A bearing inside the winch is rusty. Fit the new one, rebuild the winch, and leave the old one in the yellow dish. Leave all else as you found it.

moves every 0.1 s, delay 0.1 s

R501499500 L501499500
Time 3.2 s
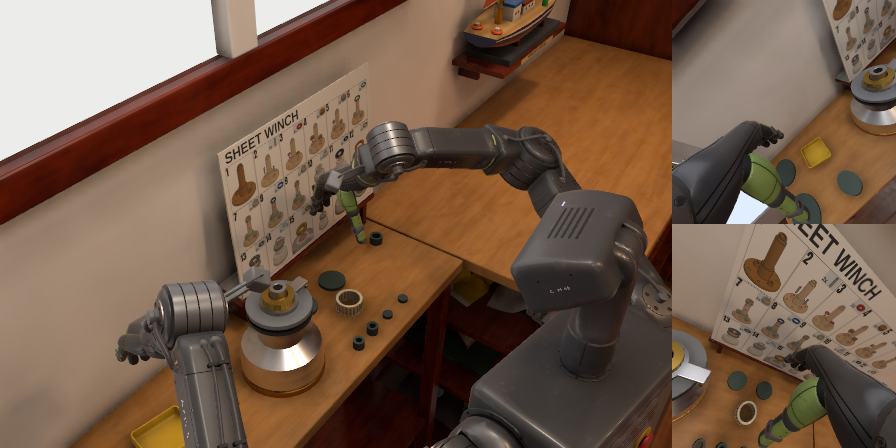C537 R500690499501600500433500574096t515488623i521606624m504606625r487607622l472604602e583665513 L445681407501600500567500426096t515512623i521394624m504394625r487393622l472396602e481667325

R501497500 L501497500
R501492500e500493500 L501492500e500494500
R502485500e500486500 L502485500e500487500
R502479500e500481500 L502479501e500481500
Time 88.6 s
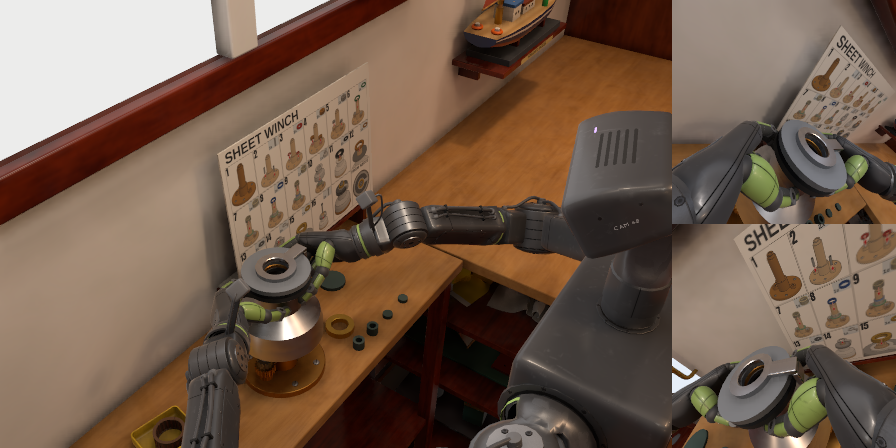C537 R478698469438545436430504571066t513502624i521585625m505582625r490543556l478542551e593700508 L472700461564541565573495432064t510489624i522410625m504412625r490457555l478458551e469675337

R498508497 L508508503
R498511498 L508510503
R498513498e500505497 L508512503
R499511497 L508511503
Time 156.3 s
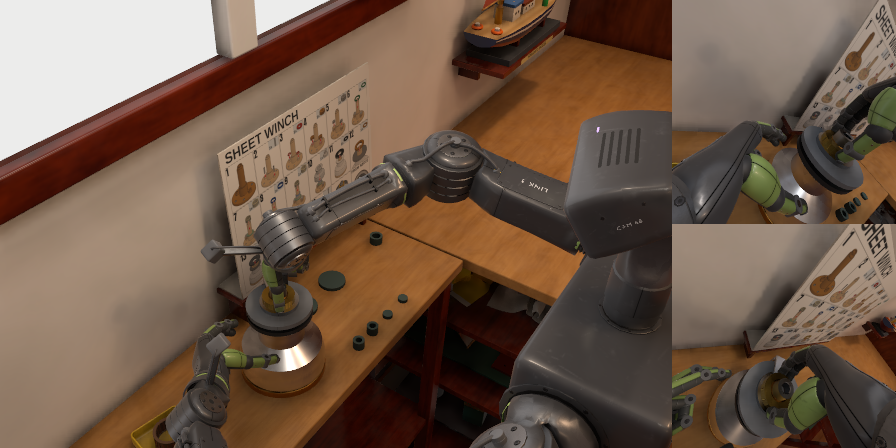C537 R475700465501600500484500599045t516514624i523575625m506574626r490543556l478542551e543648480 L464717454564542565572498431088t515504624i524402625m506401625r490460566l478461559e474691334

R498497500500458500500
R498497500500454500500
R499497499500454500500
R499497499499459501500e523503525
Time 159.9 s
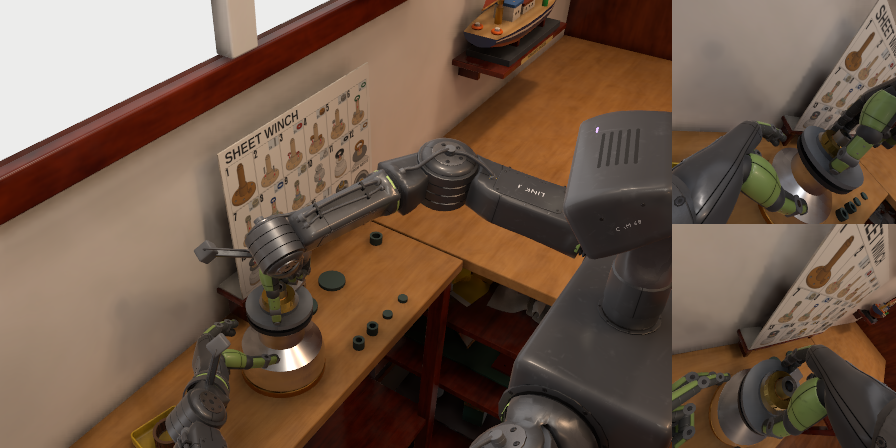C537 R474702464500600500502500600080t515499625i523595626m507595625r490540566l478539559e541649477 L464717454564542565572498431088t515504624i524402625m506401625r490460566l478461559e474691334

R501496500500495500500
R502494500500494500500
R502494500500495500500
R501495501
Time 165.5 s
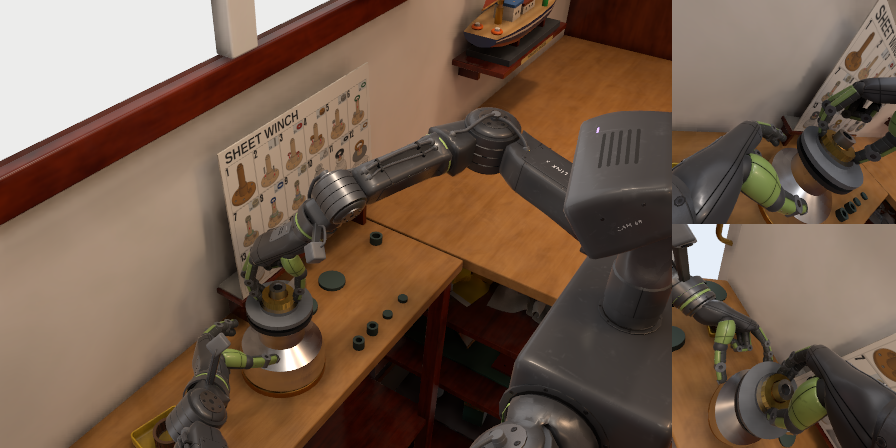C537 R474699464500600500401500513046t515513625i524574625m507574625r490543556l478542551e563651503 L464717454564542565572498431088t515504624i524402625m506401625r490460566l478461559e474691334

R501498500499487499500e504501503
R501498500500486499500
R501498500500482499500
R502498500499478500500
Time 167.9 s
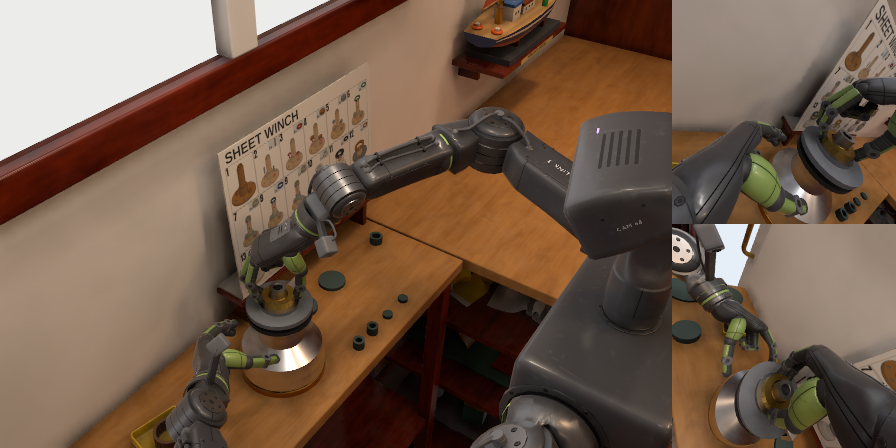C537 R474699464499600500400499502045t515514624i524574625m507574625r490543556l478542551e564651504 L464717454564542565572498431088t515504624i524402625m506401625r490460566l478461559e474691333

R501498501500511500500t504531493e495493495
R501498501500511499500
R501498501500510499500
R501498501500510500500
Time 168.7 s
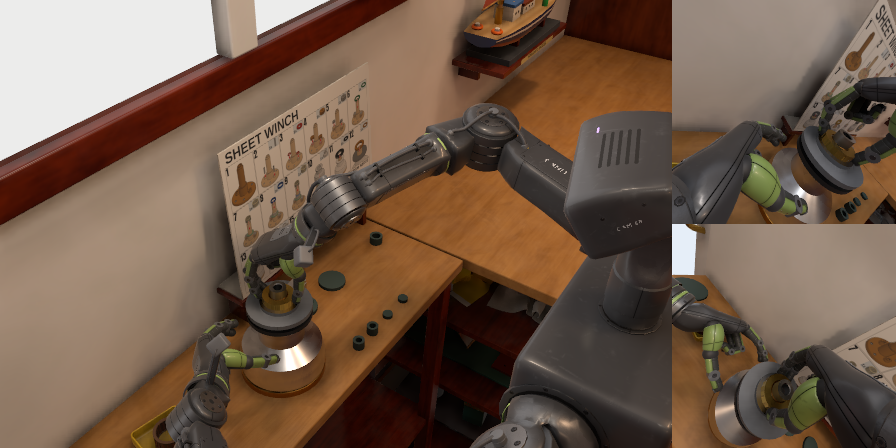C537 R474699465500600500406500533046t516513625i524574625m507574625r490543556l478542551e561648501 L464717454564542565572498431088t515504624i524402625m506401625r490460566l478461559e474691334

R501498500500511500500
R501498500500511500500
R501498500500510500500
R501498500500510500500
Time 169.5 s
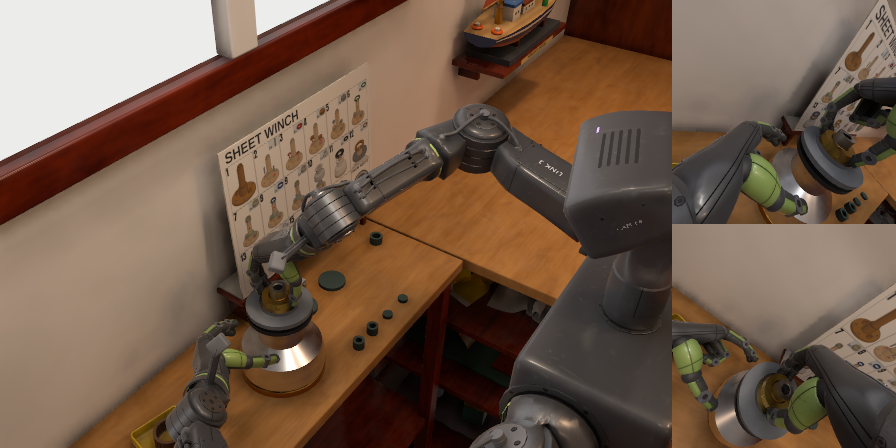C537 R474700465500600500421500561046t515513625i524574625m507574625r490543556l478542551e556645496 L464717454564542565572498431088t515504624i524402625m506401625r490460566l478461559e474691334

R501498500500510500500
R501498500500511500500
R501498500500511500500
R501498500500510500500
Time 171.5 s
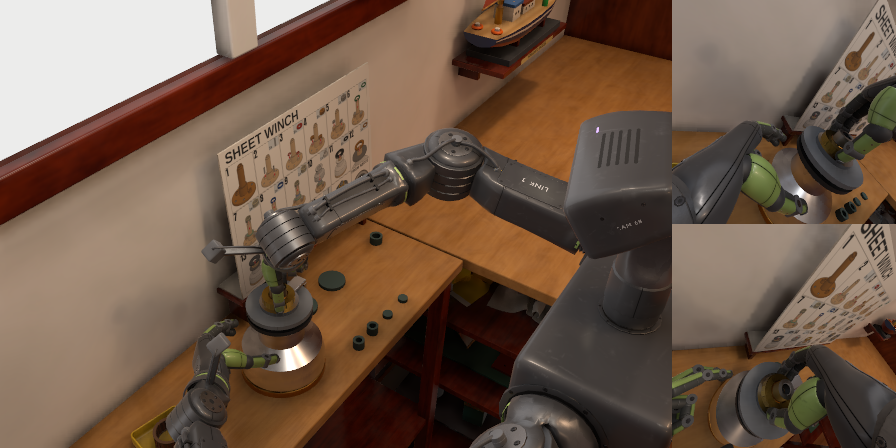C537 R474700465500600500489500599045t516514625i524574625m506574625r490543556l478542551e543647480 L464717454564542565572498431088t515504624i524402625m506401625r490460566l478461559e474691334

R501499499
hold
hold
Rt502516498i499493499m500493498
R501499499500498500500t499500500i500499500m500499500
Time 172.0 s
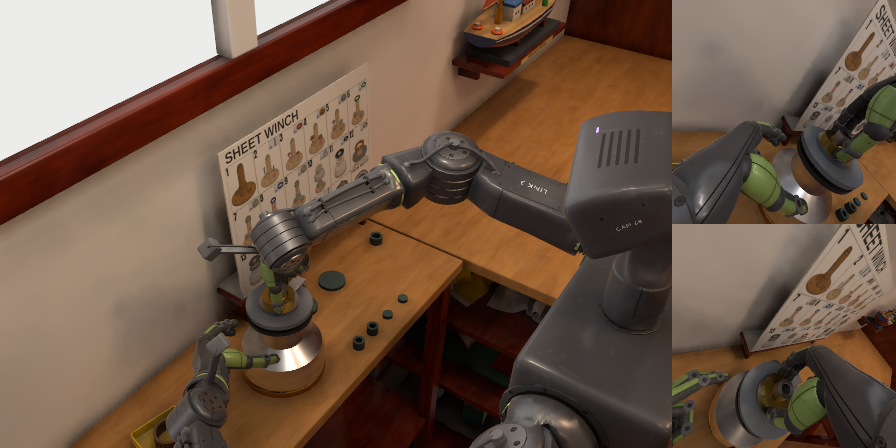C537 R474700465500600500495500600046t516514625i524575625m506574625r490543556l478542551e542648478 L464717454564542565572498431088t515504624i524402625m506401625r490460566l478461559e474691334

Rt500498500i500502500m500502500
R501499499499494500500t500496500i500504500m500504500e501496502
R501499500499476499500t500494500i500508500m500508500r500499502l500499501
R501498501500458499500t500497500i500507500m501508500r501497503l501497503
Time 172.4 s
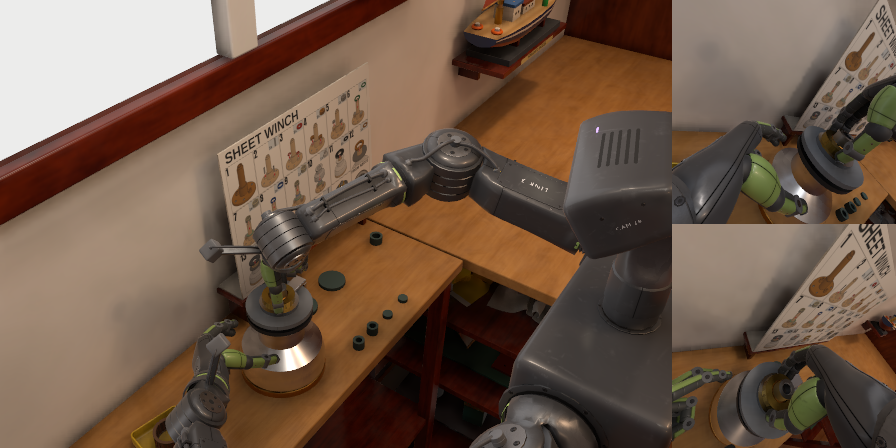C537 R474700465500600500485500599053t515510625i524579626m506578626r490543556l478542551e543647479 L464717454564542565572498431088t515504624i524402625m506401625r490460566l478461559e474691333

R501498501500450500500t500500499i500504500r500499505l500499504e527497537
R501498501499448500500t500502500m500501500r500499503l500499503
R501499500499448499500i500499500r500501505l501499506e529505533
R501499499499448499500r500499505
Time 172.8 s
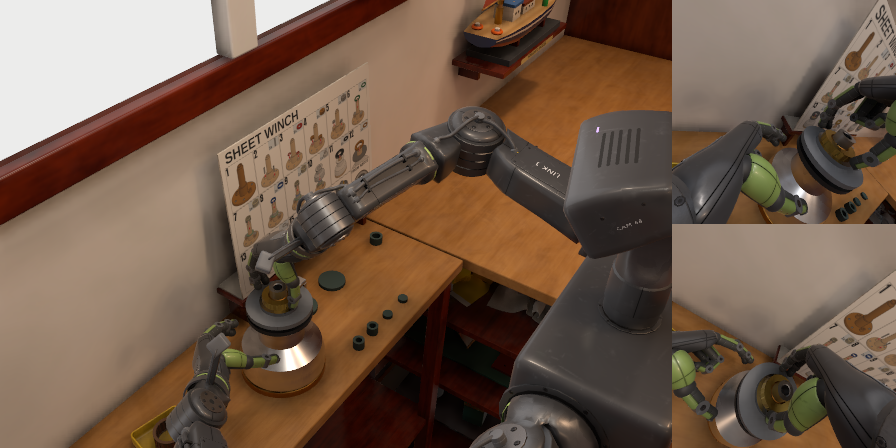C537 R474699465500600500421500562060t515509624i524584626m506584626r490541561l478540555e554645494 L464717454564542565572498431088t515504624i524402625m506401625r490460566l478461559e474691334

R501499499499451500500e523512523
R501500500499454500500r500500502e517510516
R501499500499457499500r500500501
R501498500499458499500t500501500
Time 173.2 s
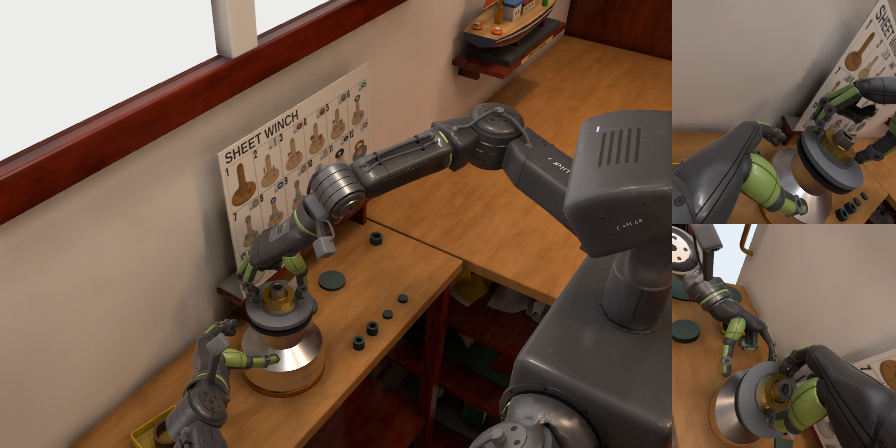C537 R474699464500600501400501493059t515510625i524583626m506584626r490541565l479539559e564649504 L464717454564542565572498431088t515504624i524402625m506401625r490460566l478461559e474691333

R502500500499459500500
R502500499499458500500
R502499498499458500500
R502499499499464500500
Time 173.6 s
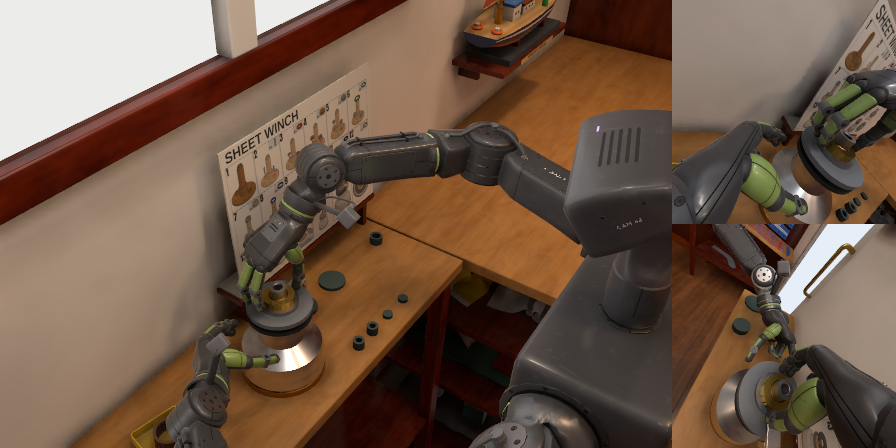C537 R474698464500600500423500436058t515510625i524583626m506584626r490540566l479539559e563657504 L464717454564542565572498431088t515504624i524402625m506401625r490460566l478461559e474691333

R503499499499474500500
R503499499500486500500
R502499500e496497496 Le500501501
Rt499500500
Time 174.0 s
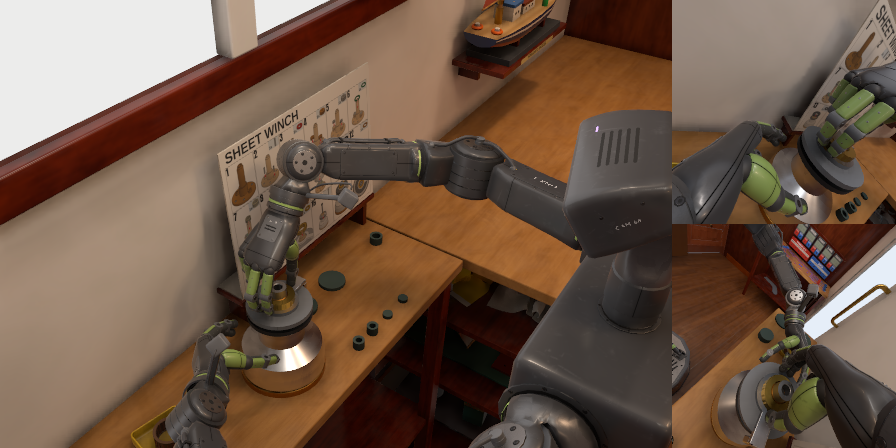C537 R474698464500600500447500415058t516510625i524583626m506584626r490540566l479539559e557661499 L464717454564542565572498431088t515504624i524402625m506401625r490460566l478461559e474691333

hold
Rt499505500i500495500m500495500
hold
R501500500500501500500t500499500i500495500m500495500
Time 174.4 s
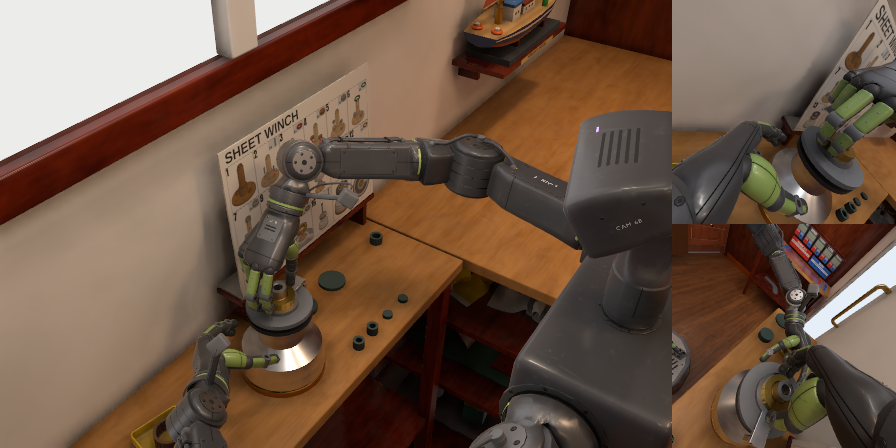C537 R474698464500600500447500415055t515511625i524580626m506581626r490540566l479539559e557660499 L464717454564542565572498431088t515504624i524402625m506401625r490460566l478461559e474691333

R501500500500502500500t500499500i500495500m500494500
R502499500500502500500i500494500m500494500
R502499500i500494500m500494500
R502499501500502500500t501505499i500497499m500497499
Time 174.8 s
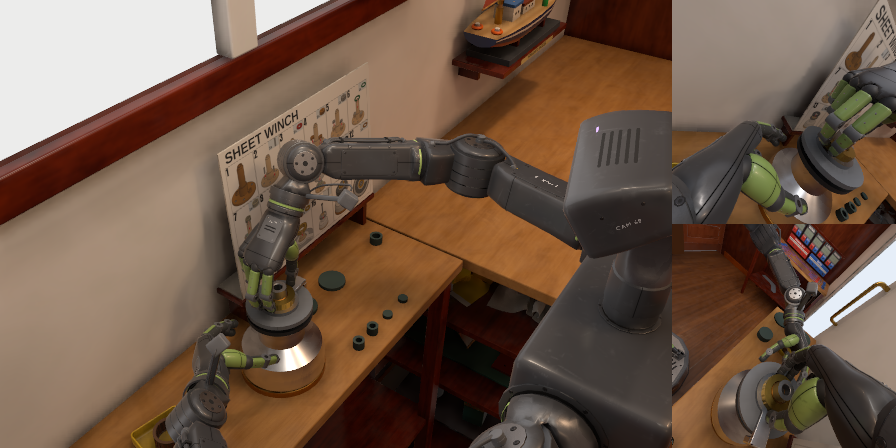C537 R474699464500600500445500416050t515510625i524575626m506575626r490540566l479539559e557661500 L464717454564542565572498431088t515504624i524402625m506401625r490460566l478461559e474691333

R502499501t501517498i499493498m500493497r500500498l500501498
R502499501500503500500t502527496i498488497m500489496r500500497l500500497
R501498501500508501500t502529495i498486497m500486496r500500497l501500497
R501498501500514501500t503530494i498484497m500484496r500500497l501501498
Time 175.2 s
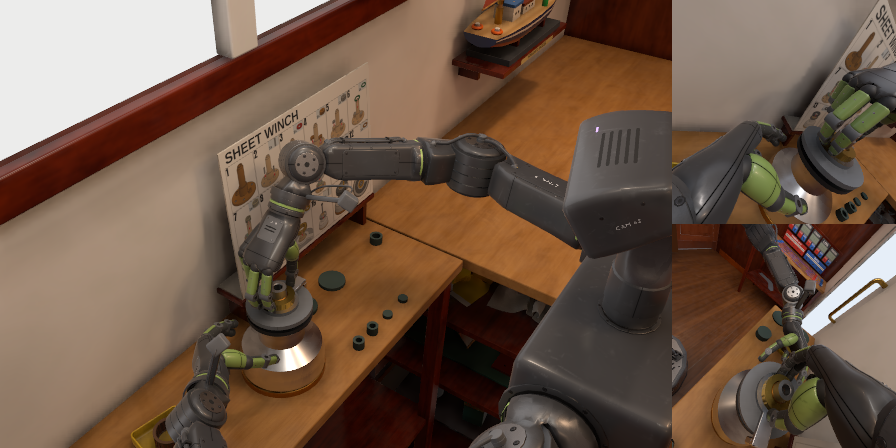C537 R474699464500600500442500419046t514513624i524574625m506574625r490540563l479539557e558661500 L464717454564542565572498431088t515504624i524402625m506401625r490460566l478461559e474691333

R501498501500517501500r500500497l501501498
R501498501500518500500i498483496m500484495r500500497l500500498
R501499501501518500500r500500497l500500498e507490505
R501499501501518501500
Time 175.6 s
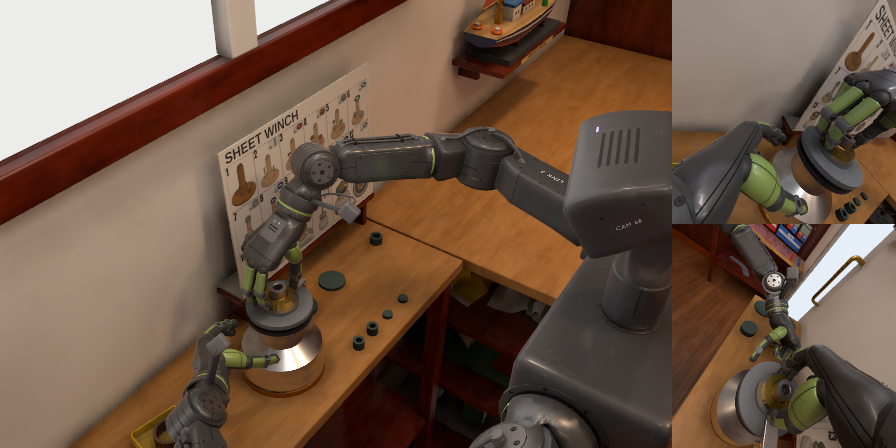C537 R474699464500600500423500436046t515513624i524574625m506574626r490540560l479540554e562659503 L464717454564542565572498431088t515504624i524402625m506401625r490460566l478461559e474691333

R501498501500518501500r500501497l500501498
R501499501500519500500
R501499501500519500500
R501498501500518500500m499485495r499501499l500501499e503486500
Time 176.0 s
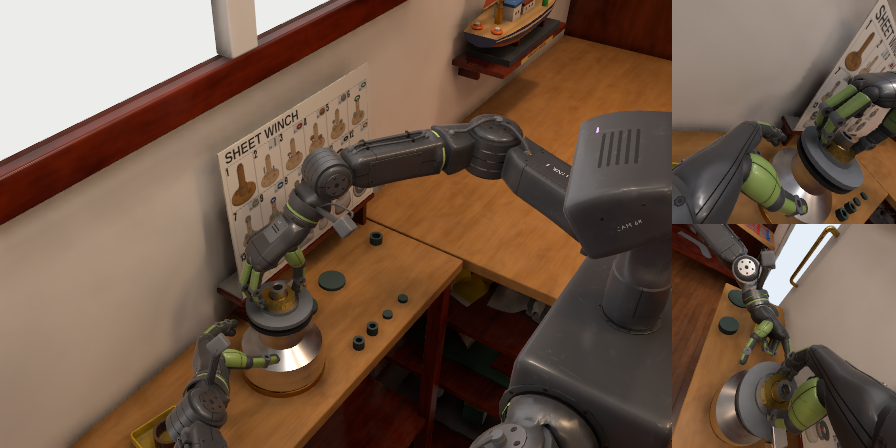C537 R474699464500600500408500460046t515513624i524573625m507573626r490541557l479541552e565655505 L464717454564542565572498431088t515504624i524402625m506401625r490460566l478461559e474691333

R501498501500518501500
R501498501501519501500
R501498502500519500500i498484496r500501499
R501498502500518500500
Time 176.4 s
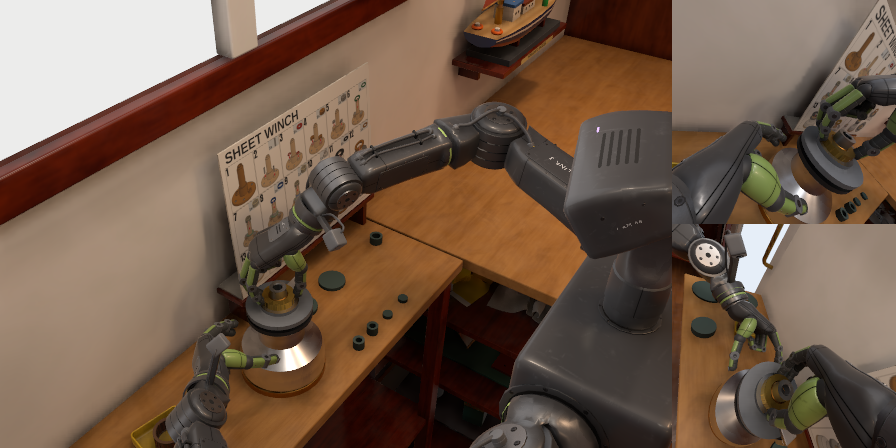C537 R474699464500600500401500487046t516513625i524573625m506573626r490542556l478542551e565649505 L464717454564542565572498431088t515504624i524402625m506401625r490460566l478461559e474691333

R501498501501518501500
R501498501500519501500
R501498501500519501500
R501498501500518501500
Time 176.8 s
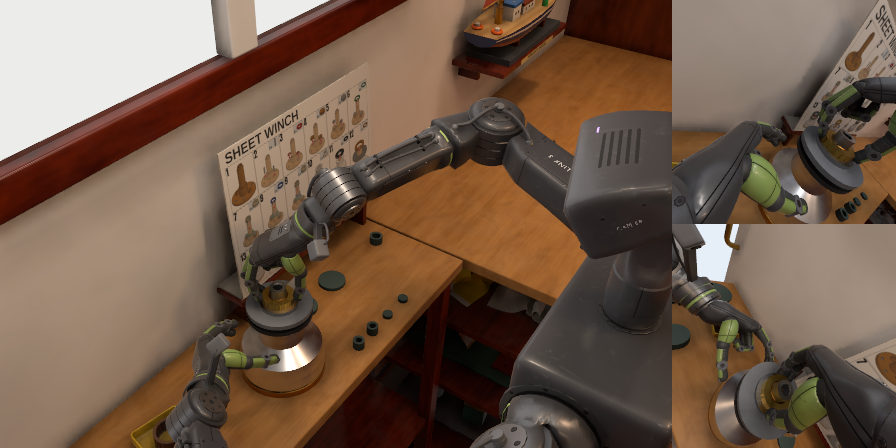C537 R474699464500600500401500515046t516512625i524573625m506573626r490543556l478542551e564646503 L464717454564542565572498431088t515504624i524402625m506401625r490460566l478461559e474691334

R501498501500518500500e492492491
R501498501500518500500t500531493m500486495
R501498501501518501500
R501498500501519501500
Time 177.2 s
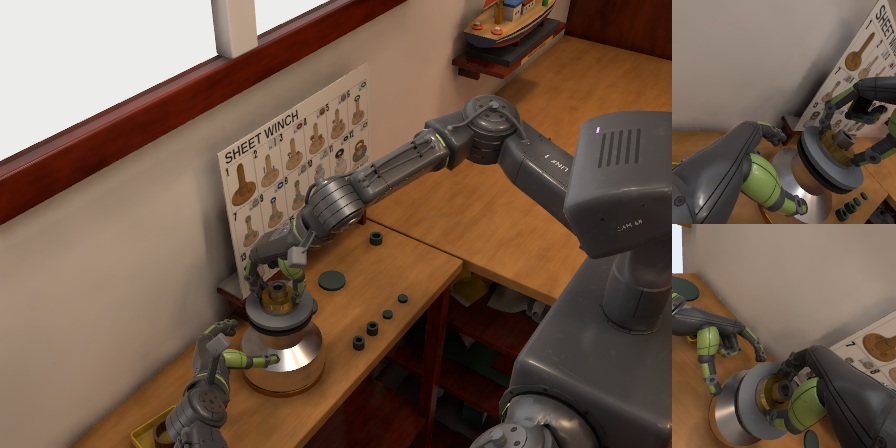C537 R474700465500600500409500541046t515512624i524573625m506573626r490543556l478542551e560643499 L464717454564542565572498431088t515504624i524402625m506401625r490460566l478461559e474691334

R502498501500519500500
R502498501500518500500
R502498500501518501500
R502498500501518501500t504531494i498485497e489495486
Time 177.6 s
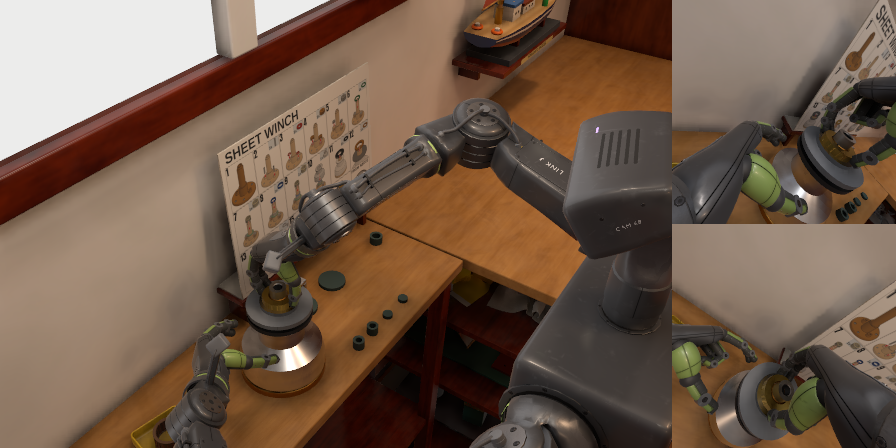C537 R474700465500600500424501565046t513512624i524573625m506573626r490543556l478542551e556642495 L464717454564542565572498431088t515504624i524402625m506401625r490460566l478461559e474691334

R502498500500518500500
R502498500500518500500
R502498500500518501500
R502498500501518501500
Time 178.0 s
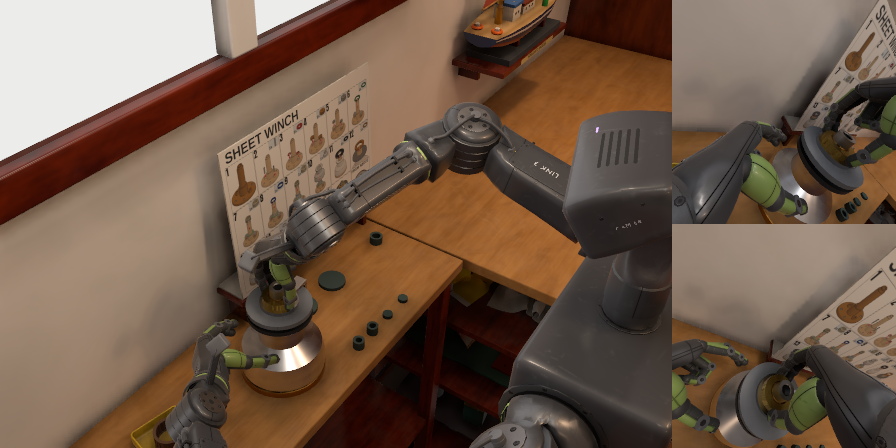C537 R474700465500600499445501583046t513512624i524573626m506573626r490543556l478542551e551641489 L464717454564542565572498431088t515504624i524402625m506401625r490460566l478461559e474691334

R502499500501518500500
R502499499500517500500
R503499500500513500500t506531493
R503499500501509500500
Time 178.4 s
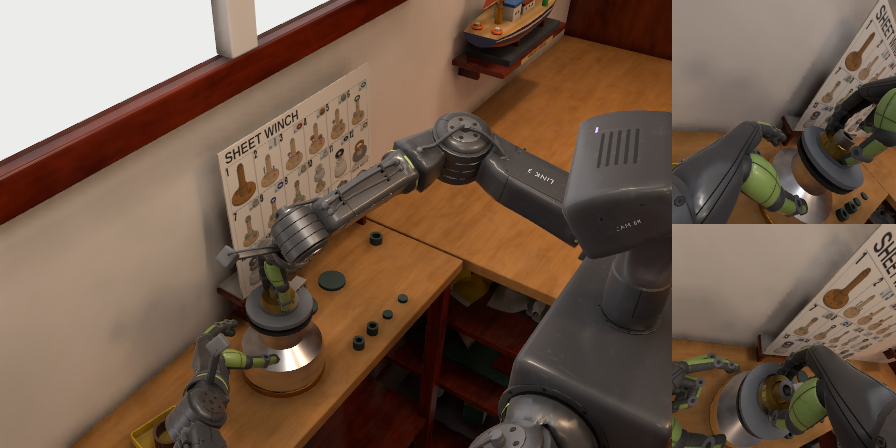C537 R474700465500600500468500595046t512513624i525573626m506574626r490543556l478542551e547642484 L464717454564542565572498431088t515504624i524402625m506401625r490460566l478461559e474691334

R503499500501507500500t508530494m499484494
R503499500500506500500
R502499500500499500500
hold
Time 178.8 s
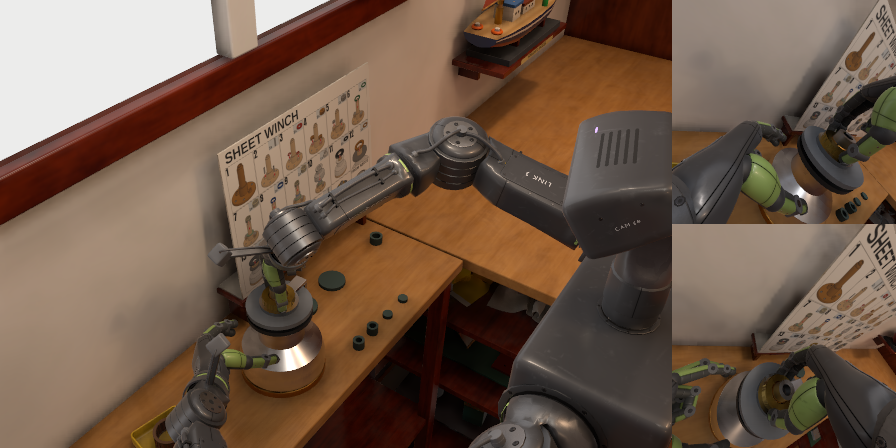C537 R474700465500600500476500597046t514513624i525573626m506574626r490543556l478542551e545643482 L464717454564542565572498431088t515504624i524402625m506401625r490460566l478461559e474691333

hold
hold
hold
R502499500501504500500
R502498499501508500500e495507494
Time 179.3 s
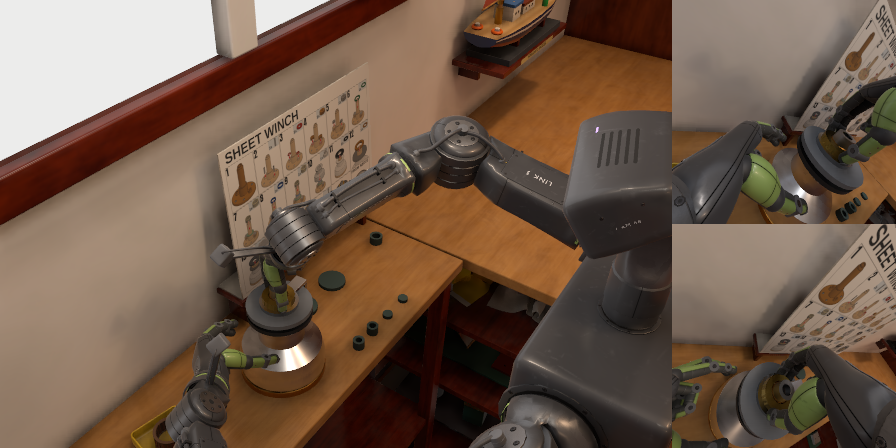C537 R474700465500600500473500596046t515513624i525573626m506574626r490543556l478542551e546643482 L464717454564542565572498431088t515504624i524402625m506401625r490460566l478461559e474691333

R502499499500509500500
R503499499500509500500e494508493
hold
hold
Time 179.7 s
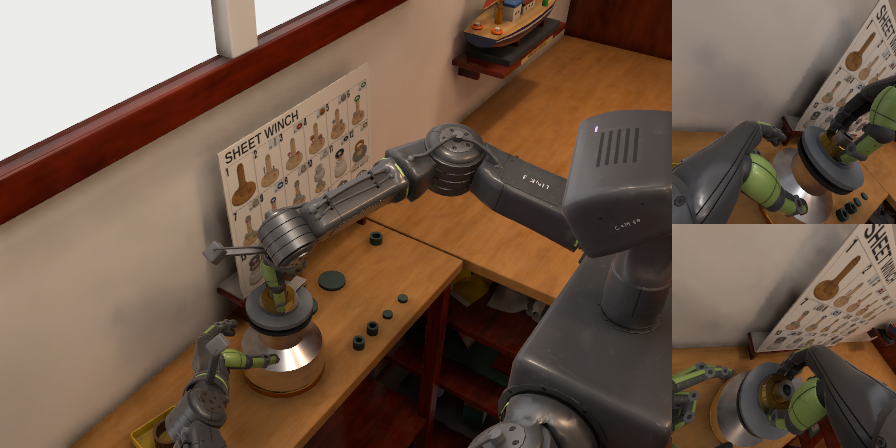C537 R474700465500600500485500599046t513513624i525573626m506575626r490543556l478542551e544646480 L464717454564542565572498431088t515504624i524402625m506401625r490460566l478461559e474691333

Rt508530494i497484496
hold
R502499500500500500500
hold
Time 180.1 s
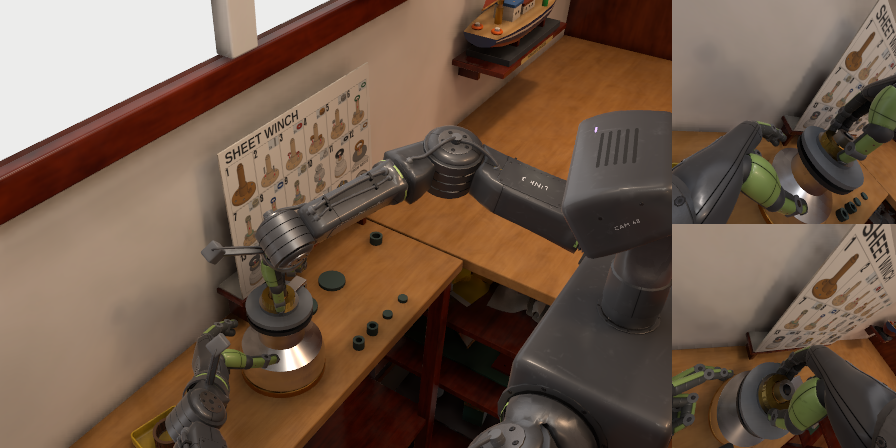C537 R474700465500600500486500599046t514513624i525573626m506575626r490543556l478542551e543646480 L464717454564542565572498431088t515504624i524402625m506401625r490460566l478461559e474691333

hold
hold
R502499500500500500500t509530494
hold
hold
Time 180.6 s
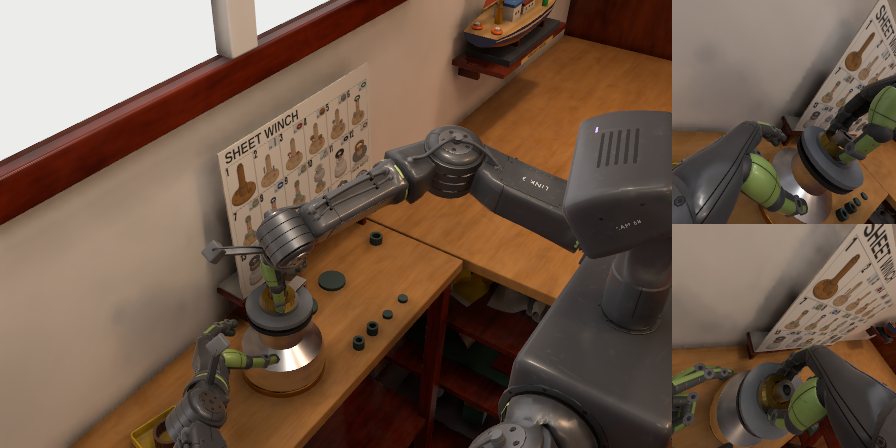C537 R474700465500600500484500599046t514513624i525573626m506574626r490543556l478542551e544646480 L464717454564542565572498431088t515504624i524402625m506401625r490460566l478461559e474691333

hold
Rt507528494m499484495
Rt504514498i499492498m500492498 L502499500500499500500
Rt500499500i500501500m500501500
Rt500498500i500503500m500502500 L501498500500499500500
R502497499t500496500i500504500m500504500 L500497499500498500500
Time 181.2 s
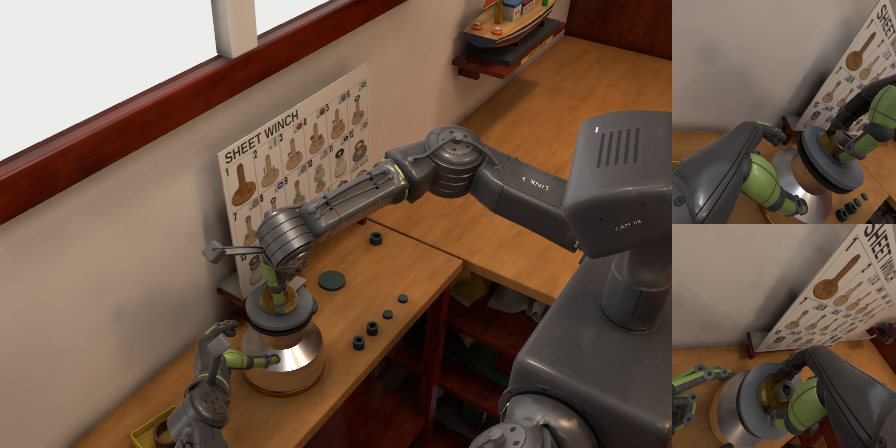C537 R474700465500600500484500599047t515512624i525574626m506575626r490543556l478542551e544646480 L464718454563542565573498431088t515504624i524402625m506401625r490460566l478461559e474691333

R502488500t500490500i499514500m500511500r500499502l500499501 L495495493500499501500
R502477500t500486500i499521499m500520499r500499504l501497503 L488492485500501501500
R504471500500502501500t500491500i499515499m500515499r500497505l501498505 L483490481
R508469500m500507500r500499506l500499503 L482490480500501500500
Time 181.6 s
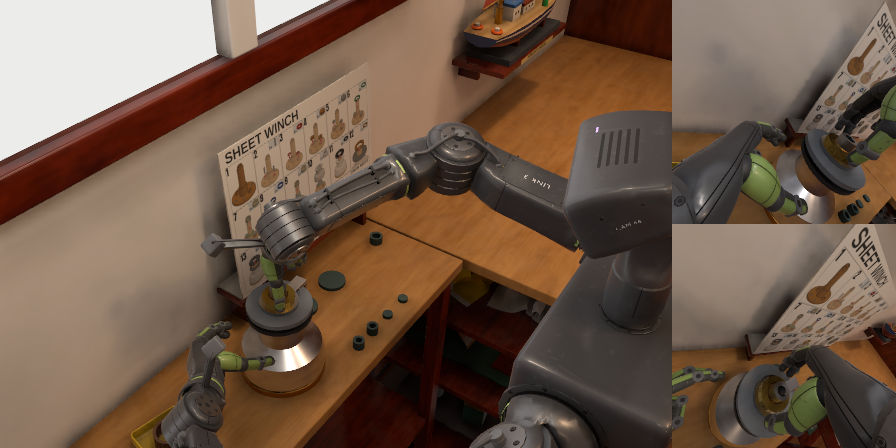C537 R474695465500600500485500599071t515502625i524589626m506588626r490542558l478540552e544644480 L461716451562542566573498432088t515504624i524402625m506401625r490460566l478461559e475690331

R516472501i499500500l500500502e510475503 L484491482500502500500
R525477501i500499500m500499500r500501503l500500502e516467506 L488492486
R533480501r500500502e522463508 L494494493
R539481500r500500502l501500502e526465509
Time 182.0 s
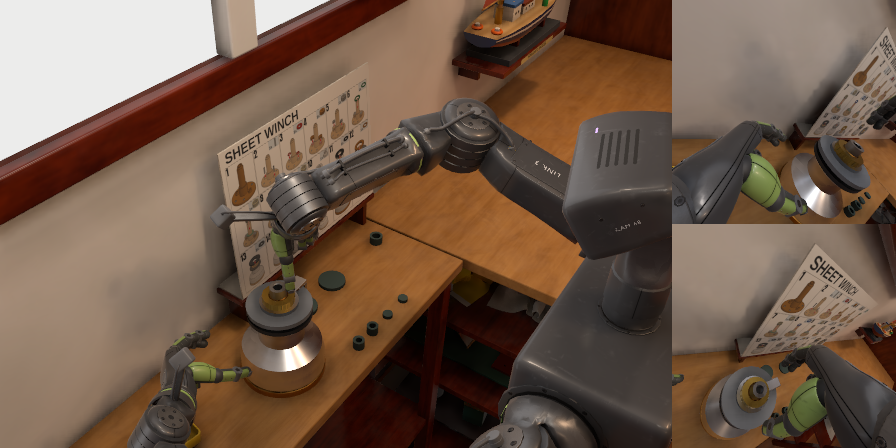C537 R480684465500600500487500599081t515499624i523595625m506595626r490540564l478539556e549633482 L453712443564542565572498430088t515504624i524402625m506401625r490460566l478461559e475690328

R541481500t500501500e529466508
R539482500r500500501l500500502e526474508
R531486500e520484507
R521491500l500500501e514488503
